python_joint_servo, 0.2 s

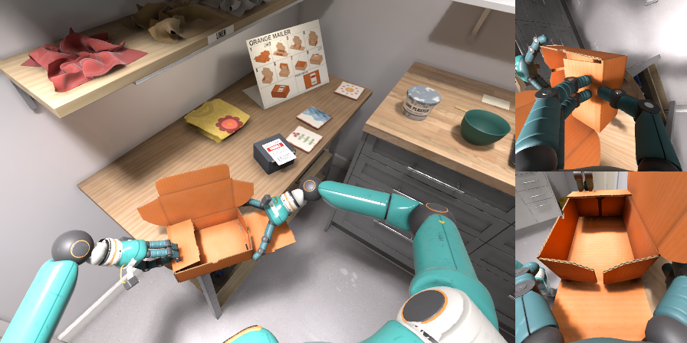R joints 38 63 -41 94 129 -46 9, 467 -162 850, 17 88 -45, 98 -19 1, 126, tips 0 -94 132, 12 93 134, -12 93 134. L joints 56 39 -35 89 90 -81 -58, 477 55 876, -12 -64 -76, 17 75 -65, 8, tips 0 3 136, 12 -22 147, -12 -21 147. Torso joints 467. Base. Camera 105 20 1582, 55 -35 -76, -52 -85 2
right.servo_j([0.660, 1.093, -0.710, 1.641, 2.243, -0.808, 0.160])
right.gripper.move(0.126)
right.move_thumb(0.000, -0.094, 0.132)
right.move_index(0.012, 0.093, 0.134)
right.move_middle(-0.012, 0.093, 0.134)
left.servo_j([0.983, 0.683, -0.607, 1.554, 1.565, -1.409, -1.009])
left.gripper.move(0.008)
left.move_thumb(0.000, 0.003, 0.136)
left.move_index(0.012, -0.022, 0.147)
left.move_middle(-0.012, -0.021, 0.147)
torso.move(0.467)
base.move(0.000, 0.000, 0.000)

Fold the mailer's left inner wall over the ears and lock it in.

right.servo_j([0.668, 1.089, -0.707, 1.644, 2.231, -0.806, 0.171])
right.move_thumb(0.000, -0.091, 0.135)
right.move_index(0.012, 0.089, 0.137)
right.move_middle(-0.012, 0.088, 0.137)
left.servo_j([0.986, 0.683, -0.597, 1.545, 1.576, -1.412, -1.019])
left.gripper.move(0.048)
left.move_thumb(0.000, 0.047, 0.149)
left.move_index(0.012, -0.015, 0.145)
left.move_middle(-0.012, -0.020, 0.147)
torso.move(0.465)
base.move(0.000, 0.000, -0.001)
